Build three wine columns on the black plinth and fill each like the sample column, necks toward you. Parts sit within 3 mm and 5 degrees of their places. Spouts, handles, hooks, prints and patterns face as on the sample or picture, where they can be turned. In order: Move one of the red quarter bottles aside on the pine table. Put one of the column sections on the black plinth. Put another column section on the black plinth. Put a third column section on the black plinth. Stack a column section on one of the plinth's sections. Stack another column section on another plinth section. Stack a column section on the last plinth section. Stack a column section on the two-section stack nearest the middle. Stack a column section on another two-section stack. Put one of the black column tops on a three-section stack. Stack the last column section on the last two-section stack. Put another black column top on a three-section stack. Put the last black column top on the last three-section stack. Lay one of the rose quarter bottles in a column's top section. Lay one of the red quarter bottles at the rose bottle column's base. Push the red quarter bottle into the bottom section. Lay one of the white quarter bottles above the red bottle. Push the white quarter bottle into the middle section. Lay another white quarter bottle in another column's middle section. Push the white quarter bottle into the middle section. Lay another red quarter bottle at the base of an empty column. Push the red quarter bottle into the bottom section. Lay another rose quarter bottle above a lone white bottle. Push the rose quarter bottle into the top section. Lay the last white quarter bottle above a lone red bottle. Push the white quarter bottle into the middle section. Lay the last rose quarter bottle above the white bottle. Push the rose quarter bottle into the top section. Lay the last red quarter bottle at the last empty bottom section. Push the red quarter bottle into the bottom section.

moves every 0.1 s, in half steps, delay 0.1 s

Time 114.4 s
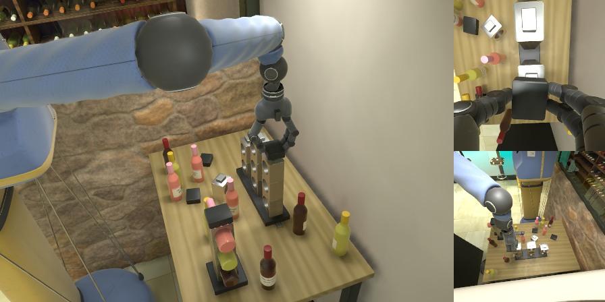C537 R525667474501600501597499525050t500464676i515536678m485536678e476548381

R496504507500492500500
hold
hold
R497496503
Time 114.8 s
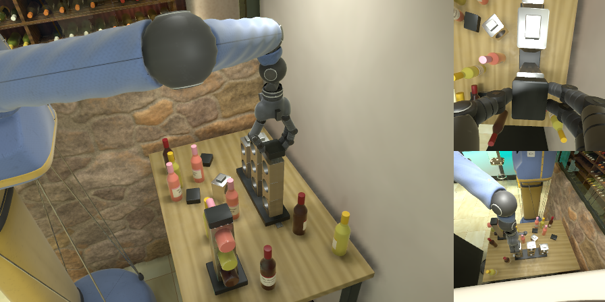C537 R526669475500600501595500530050t500464676i515536678m485536678e477549383

hold
hold
R498498501
R498502501502500499500
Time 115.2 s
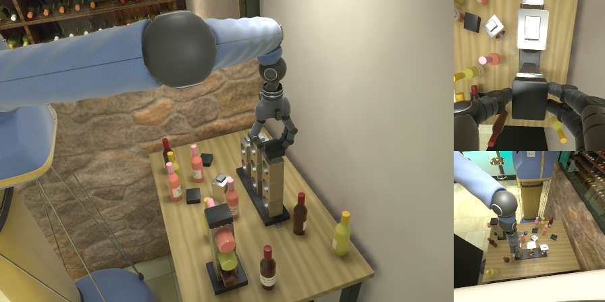C537 R526669475500600501595499530050t500464676i515536678m485536678e477549383

R496506501
R496508501
R495506503
R497506503
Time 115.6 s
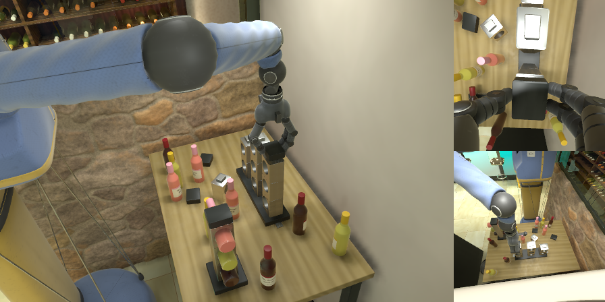C537 R525671475501600502595499530050t500464676i515536678m485536678e477550382

R498506501
R496506501
R496506501
R498510501
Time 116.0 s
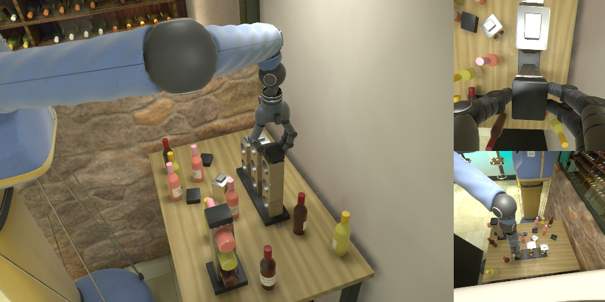C537 R525673476501600502595499530050t500464676i515536678m485536678e477551382

R498510499
R498512499
R498514499
R496514499
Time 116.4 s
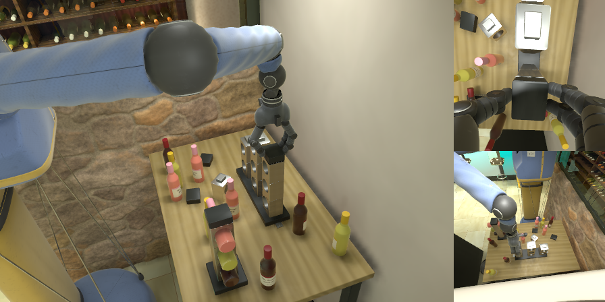C537 R526674476501600502595499530050t500464676i515536678m485536678e477553382

R496516499
R496516499
R496516501
R496520501
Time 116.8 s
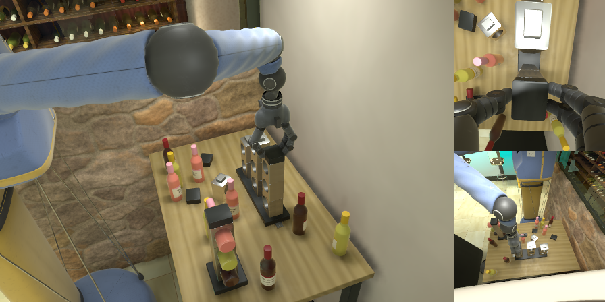C537 R525675476501600502595499530050t500464676i515536678m485536678e477553383

R496520499
R496520499
hold
hold
R496508499t500511498i500492499m500492499
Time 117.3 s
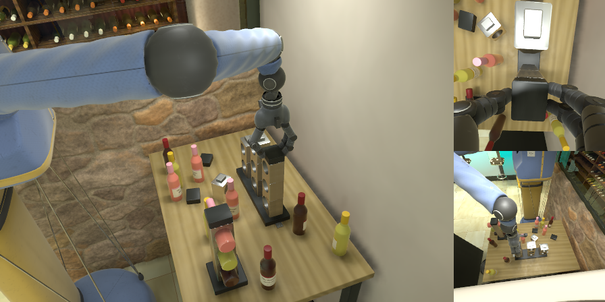C537 R526675476501600502595498530050t500464676i515536677m485536677e478554383

R496498499t500501500i500500501m500500501
R496498499t500499500i500501500m500501500
Rt500498500i500502500m500502500
R494498500t500497500i500504500m500503500
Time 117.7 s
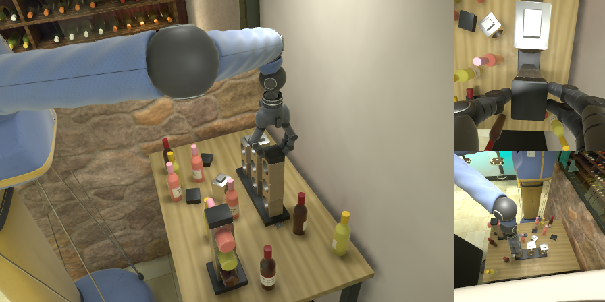C537 R526675476501600502595499530054t500461676i515538678m485538678e477553382

Rt500493500i500508500m500507500
Rt500493500m500507500
Ri500504500
R498492501t500496500i500504500m500504500e501496504
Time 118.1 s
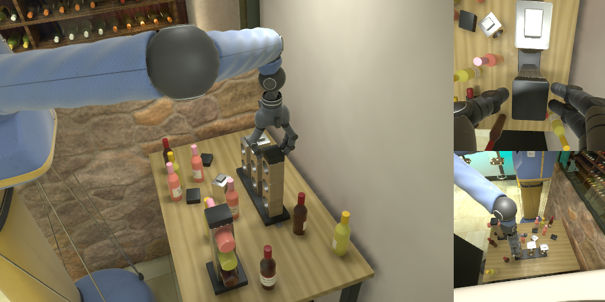C537 R525675475501600502596499530068t500454676i515545678m485544678e477553382

R498474501t500489500i500511500m500511500e498488499
R495458503500498500500t500489500i500511500m500511500e496480499
R488460505500490500500
R479466509501482498500
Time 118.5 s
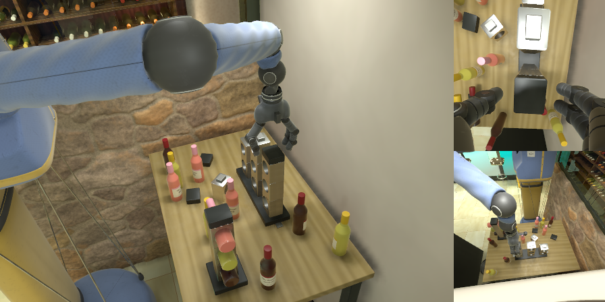C537 R525669476501600502594498533089t500444676i515555678m485555678e476549381

R454474516499476498500
R429478524497474495500
R409494529497472495500e498486506
R398512530497472497500
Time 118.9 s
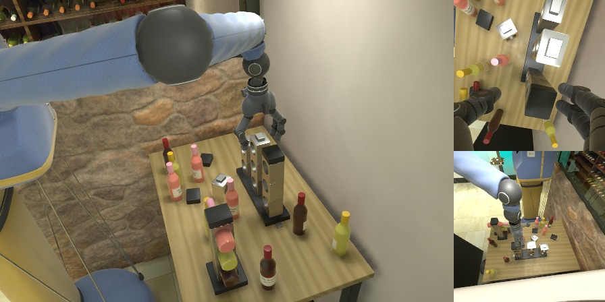C537 R511665480504600501586496551091t500443676i515556678m485556678e475545381

R402532531497476497500
R410550531498476499500
R420564534499476504500e515536535
R429572538499478504500e517540544
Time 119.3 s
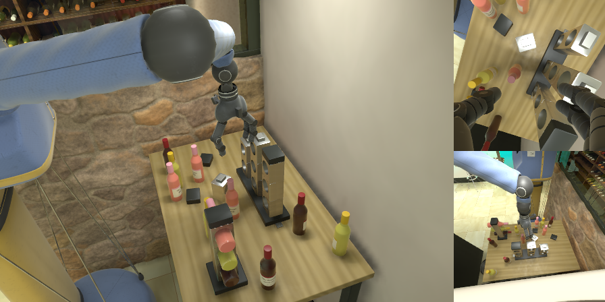C537 R492676487505600500575496566091t500443676i515556678m485556678e478549387

R442578544499478504500e519550553
R454582547501480504500e517556550
R462588548501480504500e516560554
R469592543501480502500e513562551
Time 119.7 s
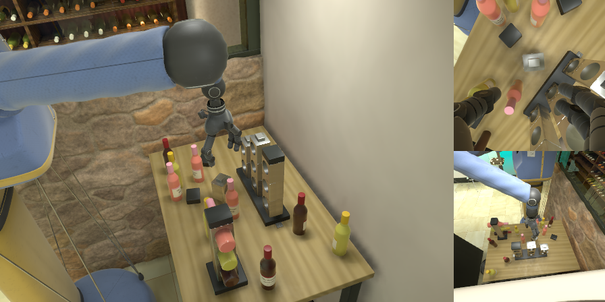C537 R481695497502600500564499577091t500443676i515556678m485556678e482560400

R480594536501482502500
R484590527501484502500
R491572516502488501500
R494552507502492499500e503536511
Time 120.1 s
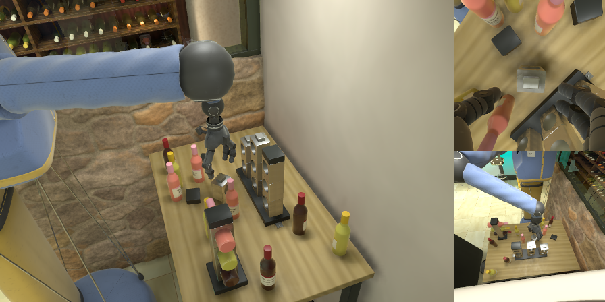C537 R478715503500600500554500584091t500443676i515556678m485556678e483573409

R496524501
R498504501
hold
hold
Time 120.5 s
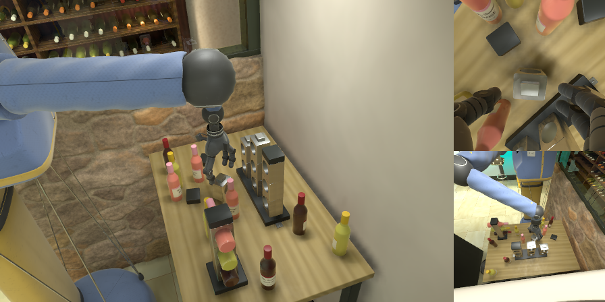C537 R478718503500600501552499585091t500443676i515556678m485556678e483575410

hold
hold
R498498499
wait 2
R498500501t500502500i500499500m500499500
R497512503498502499500t500506500i500495500m500495500
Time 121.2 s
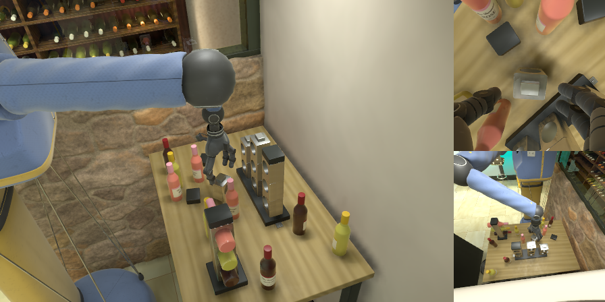C537 R478718503500600501553499585091t500443676i515556678m485556678e483575409

R497524503
R497534503t500506500i500495500m500495500
R498538501t500505500i500495500m500495500
R498534501t500505500i500495500m500495500e499526510
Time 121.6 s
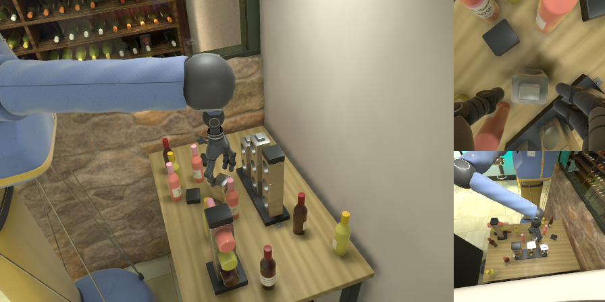C537 R478724503500600500553500585079t500449676i515551678m485551678e483581412

R498526501500500500500t500505500i500495500m500495500e499520510
R497516503t500505500i500495500m500495500e500512508
R498510501t500504500i500495500m500495500e499512502
Rt500504500i500495500m500495500
